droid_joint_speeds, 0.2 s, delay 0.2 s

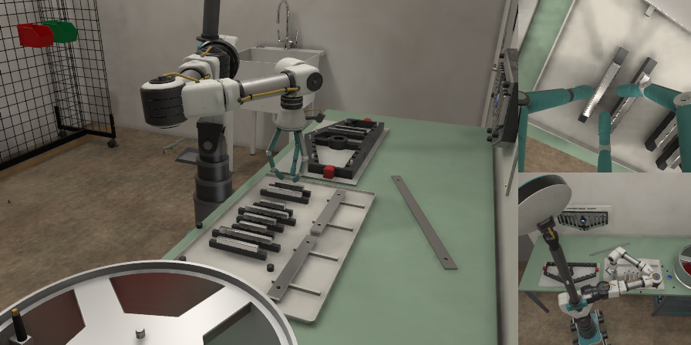R joints 92 98 -82 133 -87 93 -37, 302 -360 63, 0 0 -100, -31 -95 0, 31, tips 0 -22 199, 19 11 200, -19 11 199. Torso joints 265. Base. Camera 349 -1564 611, -10 91 -41, 99 11 0

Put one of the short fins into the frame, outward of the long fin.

[-0.02, 0.01, -0.02, 0.00, -0.02, -0.03, -0.01, 0.82, 0.000, 0.000, 0.000, 0.000, 0.000, 0.000, 0.000, 0.000, 0.000, 0.000, 0.000, 0.000, 0.00]
